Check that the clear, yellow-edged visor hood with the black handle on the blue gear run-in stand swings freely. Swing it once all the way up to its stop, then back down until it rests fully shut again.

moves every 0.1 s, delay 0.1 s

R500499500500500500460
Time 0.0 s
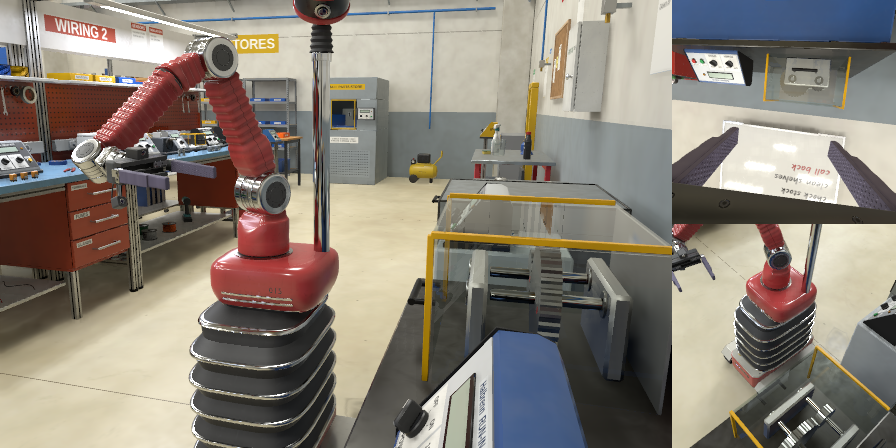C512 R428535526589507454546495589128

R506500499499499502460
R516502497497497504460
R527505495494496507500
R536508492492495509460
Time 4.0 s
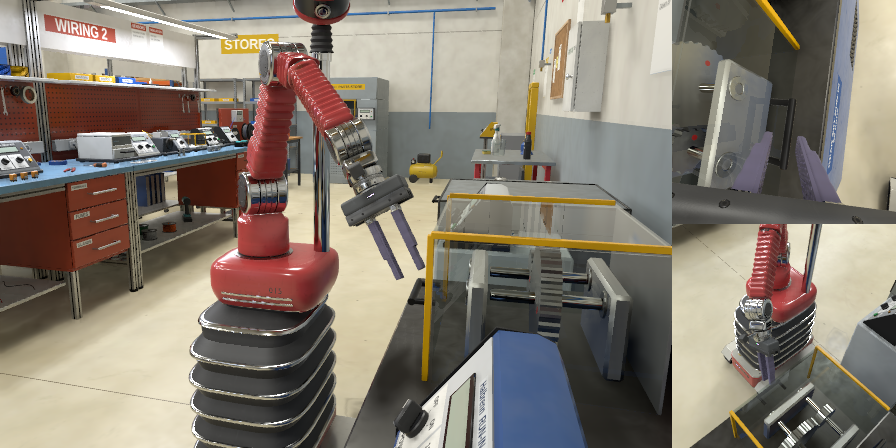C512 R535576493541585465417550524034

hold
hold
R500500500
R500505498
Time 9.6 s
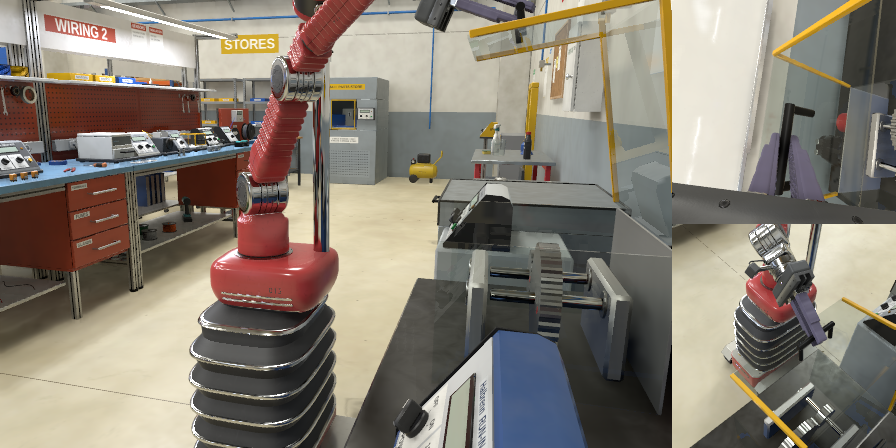C512 R576465476580538454463592511014

R495505505500500502500
R480517509502500507500
R467529512503499511500
R463537513504499513500
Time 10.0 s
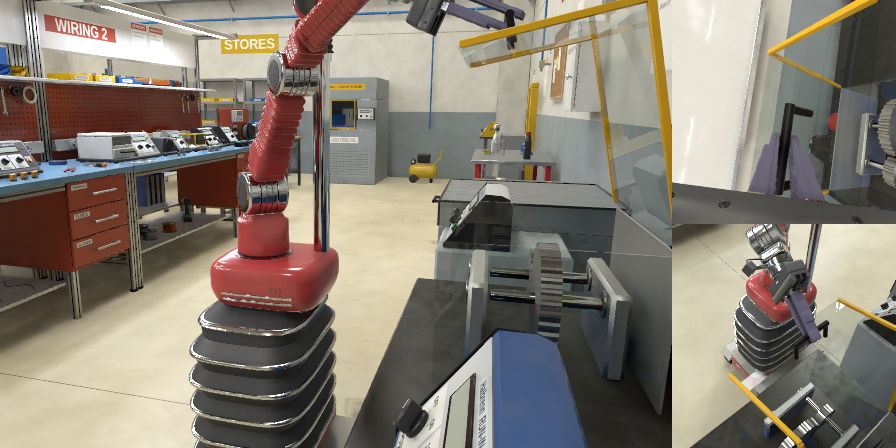C512 R571469478578542454458590512014

R462542513504500514500
R463547512504500515500
R465550511504499515500
R468552510504499514500
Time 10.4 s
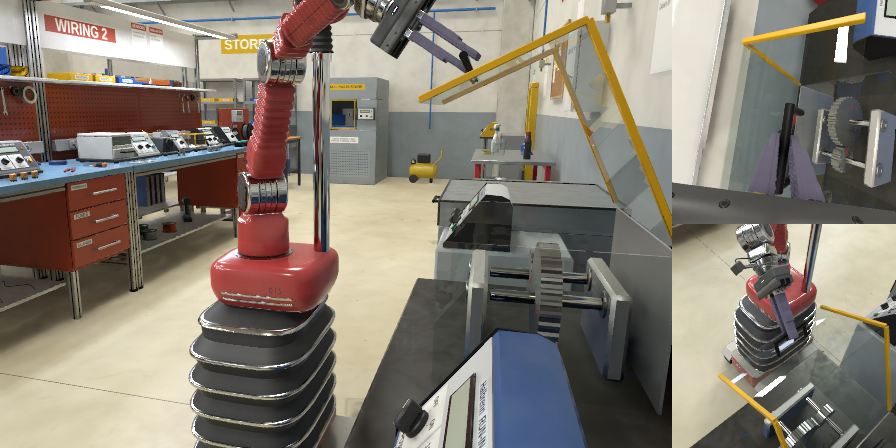C512 R554485483569557456443581516014

R471552509504500513500
R474554508504500512500
R476556507503500511500
R479557506503499510500
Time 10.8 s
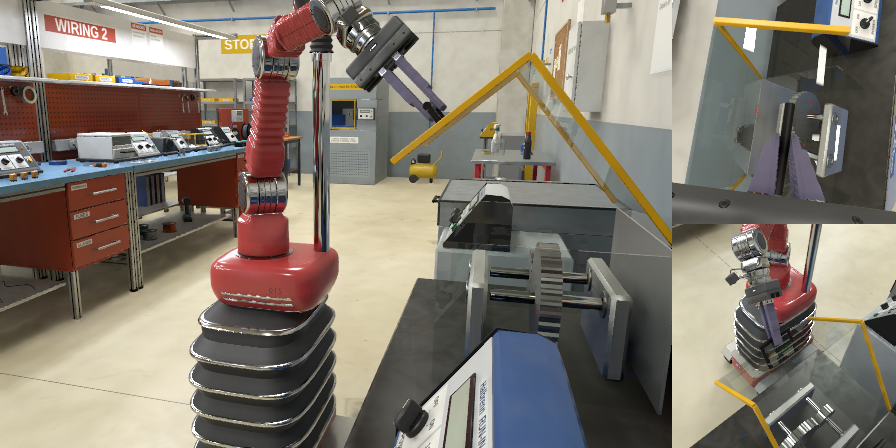C512 R542506487560569459432571519014

R482557505503499510500
R485558504503500510500
R488557503502500509500
R491557502502500507500
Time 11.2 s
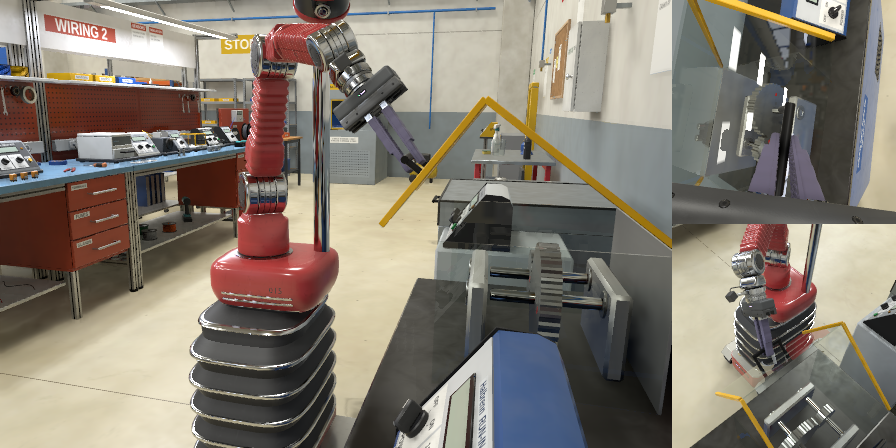C512 R534529489551577462424561522014

R494557501502500507500
R497557500502500506500
R500557499502500505500
R504556498502500505500
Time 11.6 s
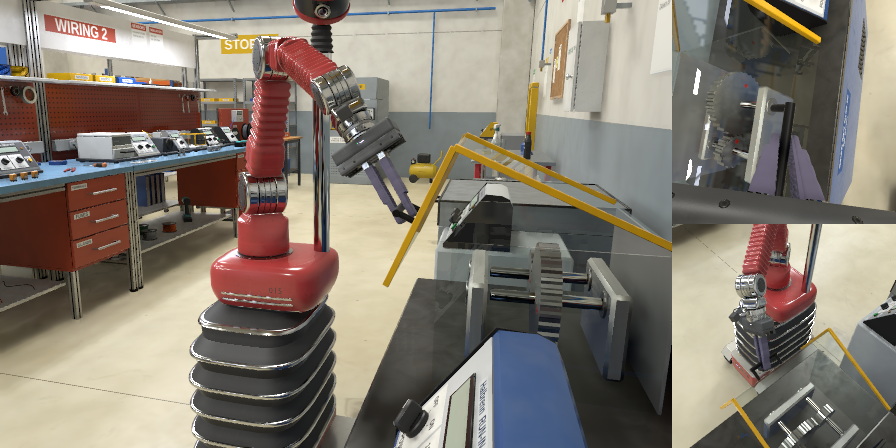C512 R532553490545581463420555523014

R507554497
R509549497501500503500
R510544496
R511538496501500502500
